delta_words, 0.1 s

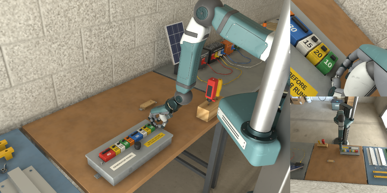R 73 731 974, 0 100 0, -77 0 64, 1, tips 18 34 106, 19 57 108, 6 43 69. Base. Camera 1588, 1 50 86, 100 -2 0

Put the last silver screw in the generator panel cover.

R down 2 away 1 tipaway 0 close 1t500501499i500499499m500500500 B500500500
